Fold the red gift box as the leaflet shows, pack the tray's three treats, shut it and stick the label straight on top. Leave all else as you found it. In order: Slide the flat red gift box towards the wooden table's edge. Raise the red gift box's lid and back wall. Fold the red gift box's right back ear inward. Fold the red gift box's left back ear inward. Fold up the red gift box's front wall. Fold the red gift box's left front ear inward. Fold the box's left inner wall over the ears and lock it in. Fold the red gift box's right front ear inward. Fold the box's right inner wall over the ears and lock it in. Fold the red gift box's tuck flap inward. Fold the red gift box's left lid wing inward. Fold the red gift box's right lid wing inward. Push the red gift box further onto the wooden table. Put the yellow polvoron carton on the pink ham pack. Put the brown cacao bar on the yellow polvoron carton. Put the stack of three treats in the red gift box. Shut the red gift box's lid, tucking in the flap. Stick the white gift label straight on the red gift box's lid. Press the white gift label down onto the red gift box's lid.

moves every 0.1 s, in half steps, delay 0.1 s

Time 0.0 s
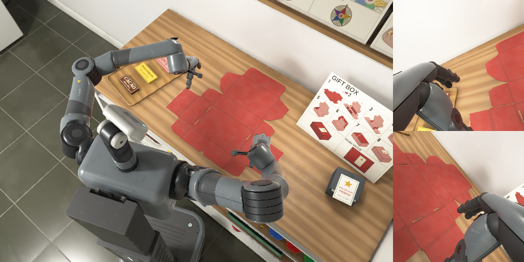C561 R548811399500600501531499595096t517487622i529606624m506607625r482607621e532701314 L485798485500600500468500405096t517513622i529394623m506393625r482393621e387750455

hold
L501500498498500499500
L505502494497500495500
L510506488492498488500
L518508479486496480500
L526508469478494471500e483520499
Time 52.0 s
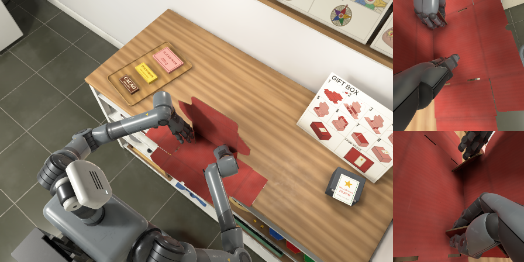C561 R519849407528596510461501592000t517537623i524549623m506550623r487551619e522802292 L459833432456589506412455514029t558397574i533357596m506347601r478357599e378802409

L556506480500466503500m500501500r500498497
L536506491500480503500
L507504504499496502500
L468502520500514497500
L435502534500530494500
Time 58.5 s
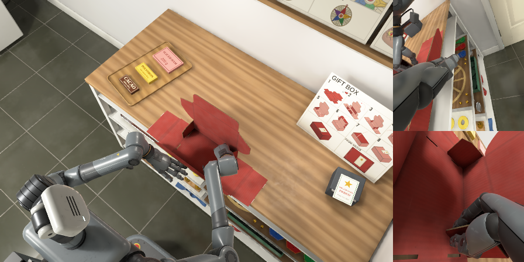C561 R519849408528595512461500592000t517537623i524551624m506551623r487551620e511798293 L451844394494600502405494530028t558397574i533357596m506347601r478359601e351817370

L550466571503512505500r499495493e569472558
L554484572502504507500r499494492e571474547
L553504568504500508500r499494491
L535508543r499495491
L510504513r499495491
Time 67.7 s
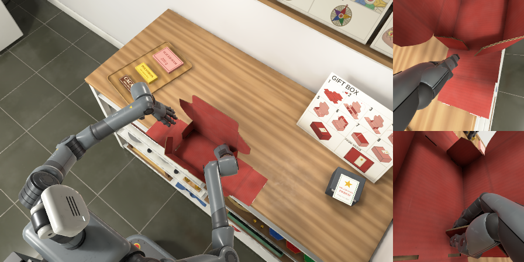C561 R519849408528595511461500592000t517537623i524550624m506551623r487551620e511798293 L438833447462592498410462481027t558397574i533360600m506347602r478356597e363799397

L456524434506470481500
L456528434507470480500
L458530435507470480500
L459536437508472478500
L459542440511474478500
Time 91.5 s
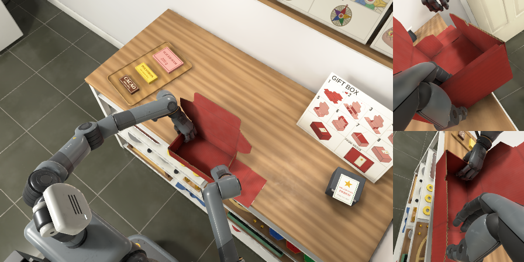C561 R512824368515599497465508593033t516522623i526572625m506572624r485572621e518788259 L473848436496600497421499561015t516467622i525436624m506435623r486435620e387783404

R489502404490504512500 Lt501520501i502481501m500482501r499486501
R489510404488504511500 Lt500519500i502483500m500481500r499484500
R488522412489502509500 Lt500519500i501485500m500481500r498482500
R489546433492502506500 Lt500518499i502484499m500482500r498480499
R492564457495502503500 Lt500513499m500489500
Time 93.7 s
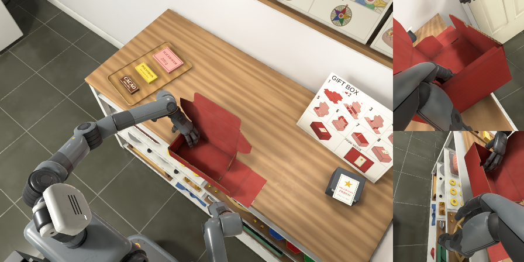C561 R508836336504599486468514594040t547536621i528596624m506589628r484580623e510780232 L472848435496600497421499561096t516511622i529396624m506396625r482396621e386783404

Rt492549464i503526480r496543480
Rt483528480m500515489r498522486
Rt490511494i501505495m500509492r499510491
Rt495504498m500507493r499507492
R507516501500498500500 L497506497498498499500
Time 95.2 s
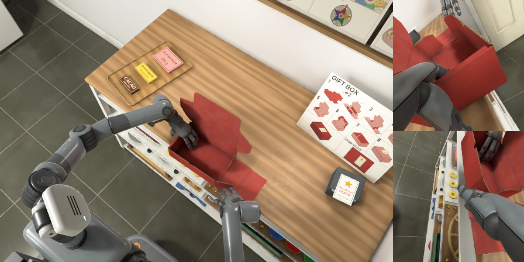C561 R525840346507598479463522590029t560603574i533643596m506653601r478644598e517784248 L471851433500600497418502557096t516511622i529396624m506395623r482396621e381786404

R505474575481492492500r500501499 Lm500502502
R488472573479484490500 Lm500501502
R483474570482476490500t499500500 Lm500501503
R480482564489470491500t498501500i500499500
R478490557494466495500i500500499
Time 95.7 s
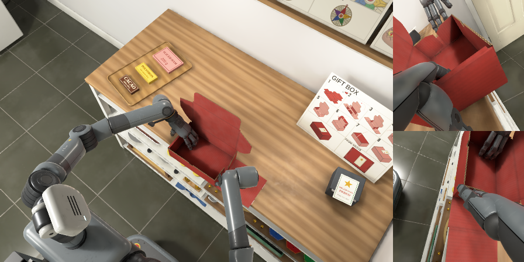C561 R526833364520591464454541579028t560603574i533640599m506653602r478645597e522784275 L471851433501600497418502557096t516511622i529396624m506395624r482396621e381786404

R471500546497466497500i500502497
R462510536498464499500i500503496
R468510523500472500500i500503496
R485506511
Ri500502498 Lm500502501
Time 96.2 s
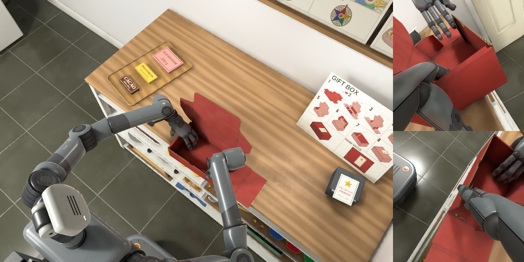C561 R518832375534589469434546560027t559603574i533641597m506653601r478645597e521784290 L471851433501600496418503557096t516511622i529396624m506395625r482396621e380786404

Ri500503498
R512498489499506502500
R534492469500520503500i500502498
R549492455503530503500i500502498 Lm500502501
R548494452503532503500
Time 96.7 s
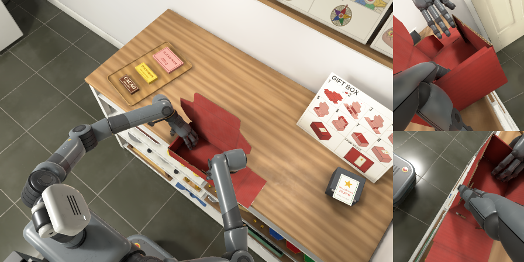C561 R521832372530589467438545564029t559603574i534644595m506653601r478645597e522784286 L471851433501600496418503557096t516511622i529396624m506395625r482396621e380786404

R542500460503534503500
R533506473504534501500i500499501
R527508481504534501500
R523508482506532502500i500498502
R524506481506532502500i500498502
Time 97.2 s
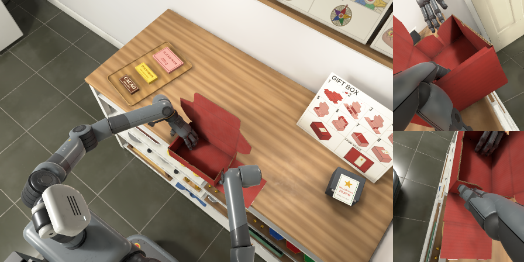C561 R531832362517591463461540583029t559603574i534645594m506653601r478645597e523784273 L471851433501600496418503557096t516511622i529396624m506395624r482396621e381786404

R527506478503532503500
R542496481499526502500 Lm500502502
R567482489493512499500
R564480496493502499500
R531490500496500499500
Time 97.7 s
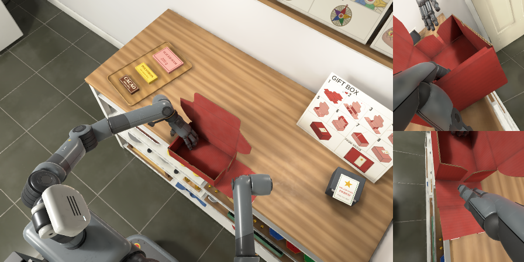C561 R541830356507592461482539590028t559603574i533643596m506653601r478645597e523782268 L471851433501600497418502557096t516511622i529396624m506395624r482396621e381786404

hold
hold
hold
R503502503
R500504500500502500500
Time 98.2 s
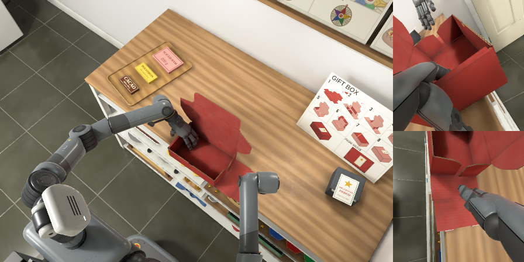C561 R545829356508591460482541589028t559603574i533643596m506653601r478645597e524781269 L471851433501600497418503557096t516511622i529396624m506395624r482396621e381786404

R480512486508512499500 L497528497
R458518469515524497500 L495534496
R449522462518530497500 L494534498m500502502
R449524462518530497500 L494534498501500511500
R449524465517528499500
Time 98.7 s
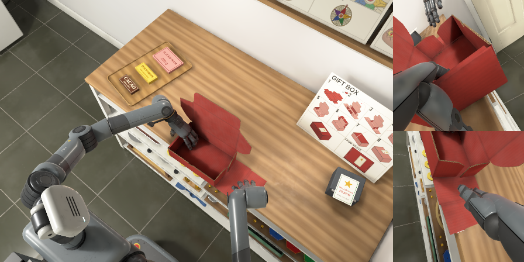C561 R535832349504595470500530595028t559603574i533643596m506653601r478645597e520782256 L471851433502600496418504557096t516511622i529396624m506395624r482396621e381787404

R449524465517528499500
R449528465518528497500
R450532463518528497500 Lt501499500
R452536467519528496500
R453542468521526494500 Lm500502503
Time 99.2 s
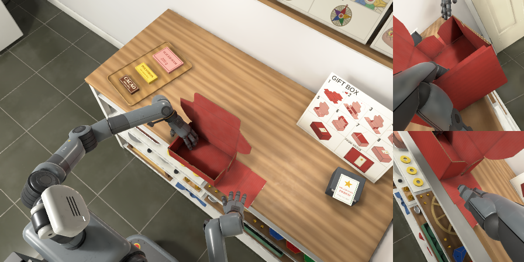C561 R520839339501599488527512595028t559603574i533643596m506653601r478645597e509784234 L471851433502600496418504557096t517511623i529396624m506395624r482396621e381787404

R461554472522522490500
R468568479522518487500
R483584489521512481500
R495598496522506477500
R503604505520500473500 L497532497
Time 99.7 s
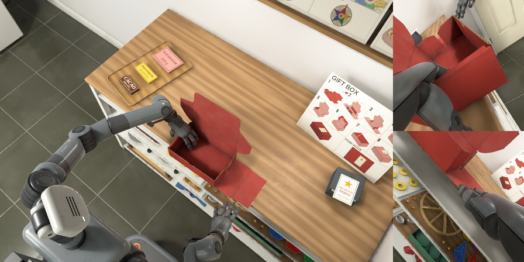C561 R512855333513599509544486589028t559603574i533643596m506653601r478644597e483797220 L471851433503600496418504557096t517510622i529396624m506395625r482396621e380787404

R505600510518498473500
R502566507510498485500
hold
R505508504
Lm500503502
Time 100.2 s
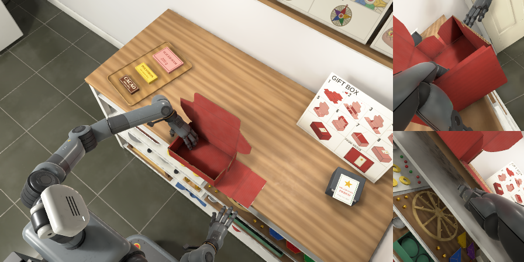C561 R513871334527594520540470587028t559603574i533643596m506653601r478644597e460809224 L471851433503600496418504557096t517510622i529396624m506395625r482396621e381787404

R505504507
R517504520500500500500
R528508535
R533510541
R531502537498500499500
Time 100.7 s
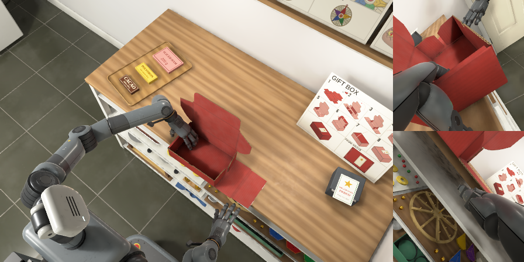C561 R517872339528594520540470587028t559603574i533643596m506653601r478644597e463811228 L471851433503600496418504557096t517510622i529396624m506396625r482396621e381787404

R527472523495500490500
R524444512492498485500
R529438519489494491500
R537444531489488501500
R537444534491482511500 Lm500502501
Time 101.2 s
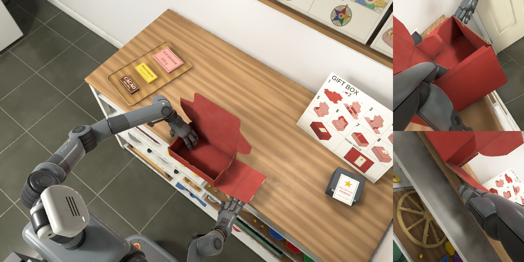C561 R524861344534593515535473590028t559603574i533642597m506652602r478644597e474810230 L471851433503600496418504557096t517510622i529396624m506396625r482396621e381787404

R532442530490476518500
R528444526490472518500 Lm500501502
R523450525489468517500
R522456524487468515500i500502498 Lt500501500
R525456523488470514500
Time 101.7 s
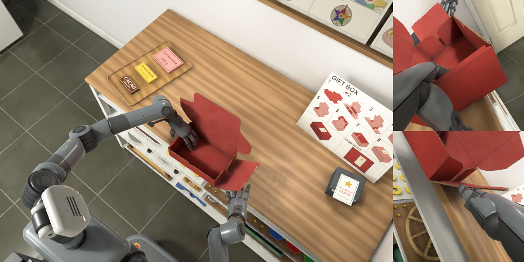C561 R531847351517598512513486598028t559603574i533642597m506653601r478644597e506789234 L471851433502600496418504557096t517510622i529396624m506395624r482396621e381787404

R523454525488470514500
R522452529490468512500
R520450535491468511500
R516448540491468511500
R512448542491466511500 Lm500502503
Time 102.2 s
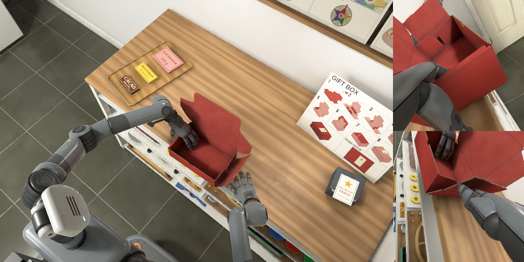C561 R535833357506600504483497598028t559603574i533642597m506653601r478644597e522766246 L471851433502600496418504557096t517511622i529396624m506395624r482396621e381787404

R509450539492468509500
R504468529496480507500i500503497
R499488517i501506493
Ri501508491
Ri501508490
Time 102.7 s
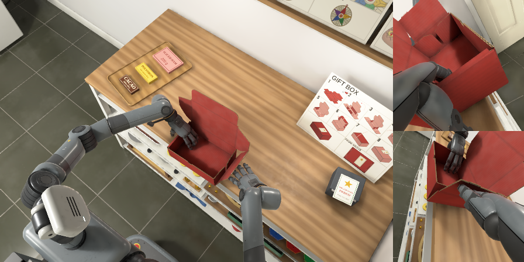C561 R537825362501600499465501594025t559603574i533637603m506653601r478644597e526766256 L471850433503600496418505557096t517511622i529396624m506396624r482396621e380787404

R499502510i500503497
Rt509494503i500499501m500498502r500499500 Lm500500502
Rt521471518i499491509m500487511r501494506
Rt517441536i498482514m500480515r502484514
Rt486417545i497475516m500468516r502477518
Rt440411530i498483509m500475509r503474516 Lm500499502
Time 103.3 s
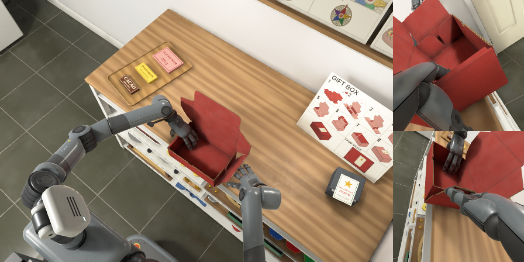C561 R537825363500600500465500594038t578577591i531625614m506638614r479637604e526766256 L471851432503600496418505557096t517511622i529396624m506396624r482396621e380787404

Rt447440514i499488506m500480506r502484508 Lt500499500m500500503
Rt466469499m500485503r501487505
Rt487489497m500489502
Rm500493501 Lm500501502
hold
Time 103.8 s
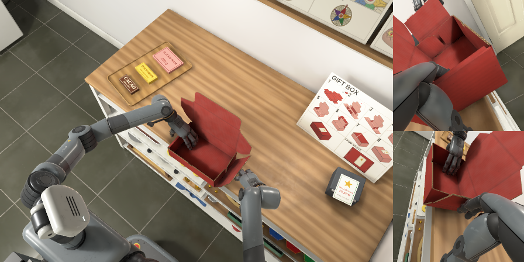C561 R536824363500600501465500594096t520489623i529606624m506605625r482609620e526766256 L471851433503600496418504557096t517510622i529396624m506395625r482396621e380787404

hold
Rm500501500
R500504500m500502500 L495534493m500501501 B502500500
R497504495m500503500 L491534489 B505500500
R495504490m500503500 L487534484 B508500500
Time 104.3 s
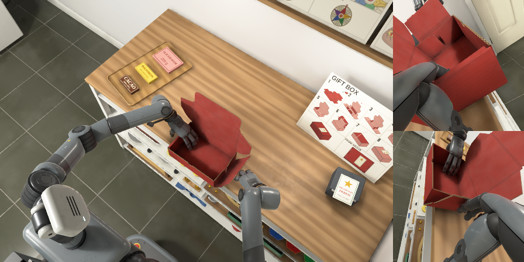C561 R536824363500600501465499594096t518487622i529606624m506603625r482607621e526766256 L471851433503600496418504557096t517510622i529396624m506395625r482396621e380787404

R492506488m500503500 L483532480 B511500500
R489504485m500503499 L481532476 B512500500
R489504483 L481532476 B513500500
R487504481m500502499 L479532475 B514500500
R487504484 L479532475m500502502 B514500500
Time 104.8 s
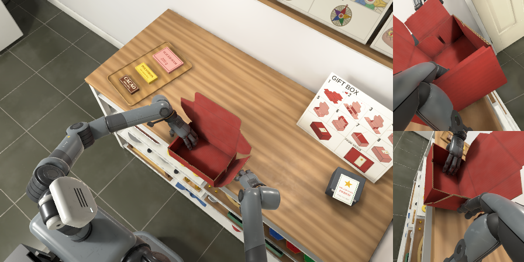C561 R536825363500600501465499594096t518487622i529606624m506607625r482607621e528763255 L471851433502600496418504557096t517510622i529396624m506395624r482396621e376789408

R490504487 L482532477 B512500500
R492504488 L486532483 B509500500
R494502492 L488532487 B506500500
B504500500
L494532495m500502503
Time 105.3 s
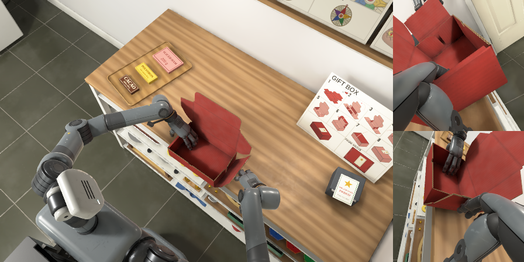C561 R536825363500600501465499594096t518487622i529606624m506608624r482607621e530759256 L471851432503600496418504557096t517510622i529396624m506395624r482396621e374790413

Rm500499500
hold
R503504503
Rm500500501
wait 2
L503504503500500500500
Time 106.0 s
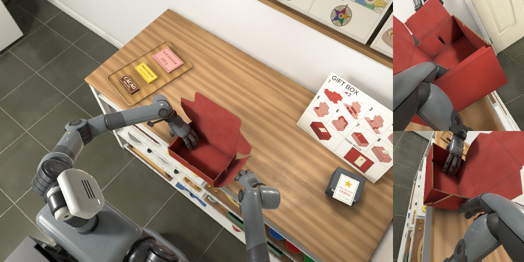C561 R536825363500600501465499594096t518487622i529606624m506607625r482607621e530759256 L471851432503600496418505557096t517510622i529396624m506395625r482396621e374790413

L505504504499500502500
L507504504498502514500m500501500
Rm500500499 L504504501498504524500m500500499
L504508501495504527500m500499499
L504510501495504527500m500500499
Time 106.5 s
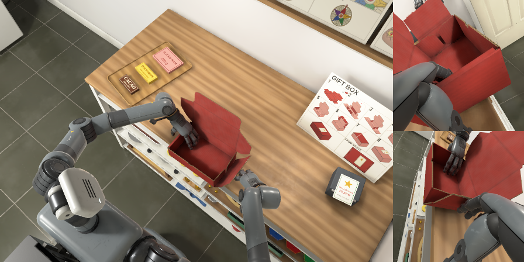C561 R536825363500600500465500594096t518487622i529606624m506607625r482607621e530759256 L472850433496600493419500558096t517510622i529396624m506396625r482396621e378789414

L503514503495504527500m500499500
L502516501495504527500
L502520501497502529500
L502524501497502529500m500499501
Rm500501500
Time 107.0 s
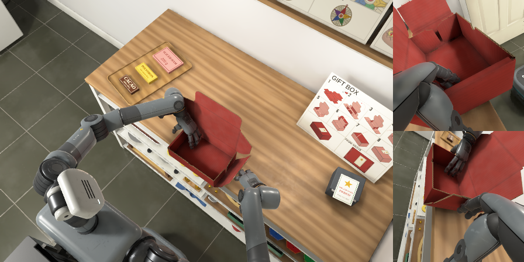C561 R536825363500600501465499594096t518487622i529606624m506607624r482607621e530759256 L473848434478597488421489561096t517510622i529396624m506396625r482395620e391784414

L496530499500502516500
L496532499r500501502
Lm500498500
hold
R505502507t499503501i499493501m500497500r500496500 L496532499499500517500m500499500
R504498514500496500500t499508502i499487501m500491500r501491500 L494532500496500520500m500501500
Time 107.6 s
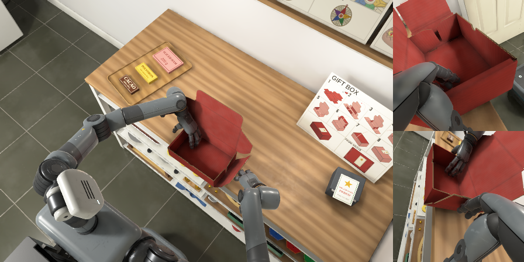C561 R536825363500600501465499594096t518487622i529606624m506607624r482607621e530759256 L473848434477596488422489561096t517510622i529396624m506395625r482396621e394783414

R504494527500492500500t500511502i499486501m500488500r501488500 L496532502493500520500
R502486547499486502500t500511501i499488500m500488500r501488500
R501478561497480500500t500511500i499489500m500488500r501488500
R494478560497476500500t500509500i499489500m500488500r501488500 Lr500499501
R486482554499476502500t500510500i499489500m500488500r501488500
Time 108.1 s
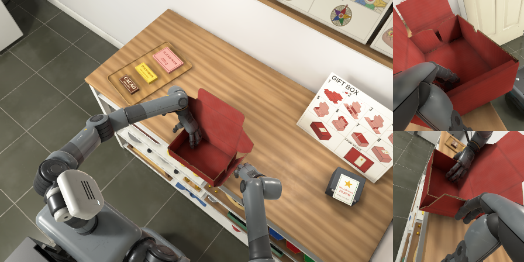C561 R535821371500600500455500589070t517502624i527586625m506591625r484590621e533764264 L474847434474595485422489562096t517510622i529396624m506395625r482396621e397782413

R481486550500478500500t500510500i500495500m500488500r501488500 L494534498
R480490549500480500500t500509500i499495500m500495500r500495500
R477498549500482500500t500509500m500495500r500495500
R477504549500484500500t500502500i500496500m500498500 Lr500498501
R477514546499486502500t501513498i499490498m500493499
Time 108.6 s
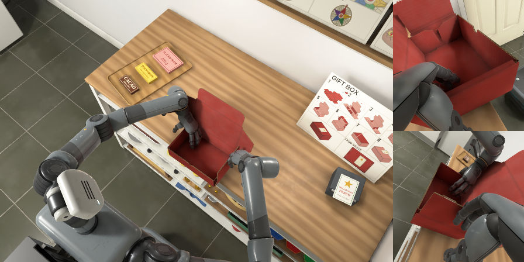C561 R529816383500600500438500578043t517516624i526574625m506575625r485576621e534770279 L474847434475596485422489562096t517510622i529396624m506395625r482396621e397782413

R477520546499490502500t502525494i499485496m500492498 L494536498500500516500
R477526543500492500500i499488497 L493538496504500508500r500498500
R481530539500492500500t499492501i501508501m500505501 L490540497507498501500
R486534532500494500500i501513503m500509502 L487540497508498496500
R490538531500494500500m500511502 L490538497507498495500r500497500
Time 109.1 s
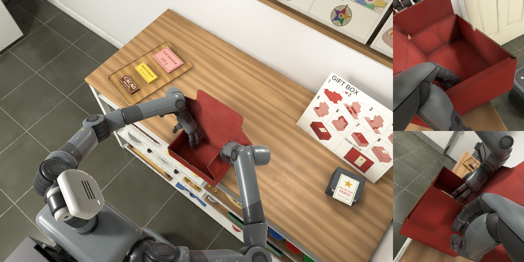C561 R522820394500600500430500571011t518536620i525562622m506566623r485574621e533775291 L473848434480597488421492561096t517510622i529396624m506395625r482396621e392784414

R495542525500494500500m500509502 L491536495507498495500
R500544518498494499500m500503501 L493536496510498495500
R502546513498494499500i500503501 L491534498511498493500r500500499
R504546508500496500500e494510510 L491534498508498494500r500502499
R506546505500496500500m500501501e495508509 L493530499506498500500
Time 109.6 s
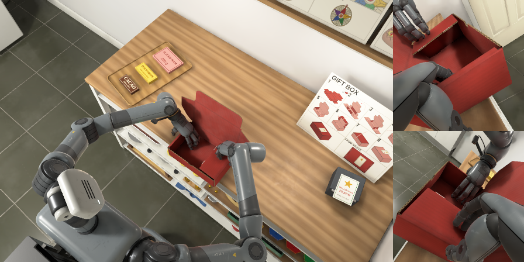C561 R519830399500600500426500567037t517521623i526573625m506575625r485574621e531779297 L472851433498600495419501559096t517510622i529396624m506395623r482394621e379789413

R509546502500494500500m500501501 Lr500501500
R508546499i500499500m500500501 Lm500502503
R508544499497498500500 Lm500503503
R507542501i500499499m500498500 Lt500501500
R508538499m500498499 Lm500503503
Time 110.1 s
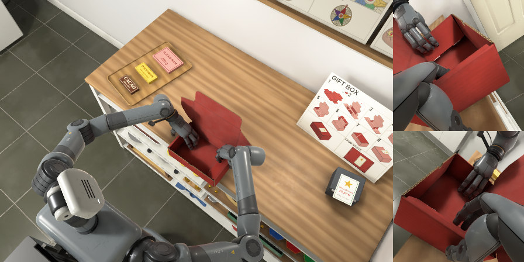C561 R520840399500600500423499564038t517520623i526574625m506576625r485574621e529782299 L472851433502600496419504558096t517510622i529396624m506394624r482396621e376790413

R513524498m500498499 Lm500504503
R514510496i500499500
R511504499m500498500
Lm500505502
Rr500499500
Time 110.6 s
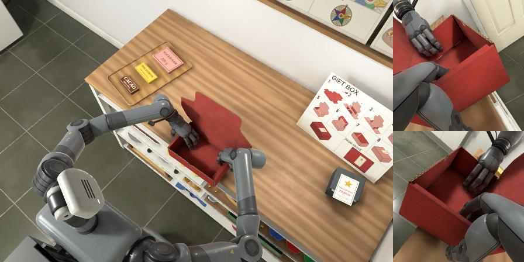C561 R521845398500600500423500564037t517520623i526574624m506574625r485574621e528784299 L472851433503600496419504558096t517511622i529396624m506394624r482396621e376790413

Lt500499499
Rt500502500i500500501r500496500
Rt500504500i500501500m500499499r500495500
Rr500500499 Lt500500501m500505503
Rt500503501r500501499
Rt500503500 Lt500500501m500506503
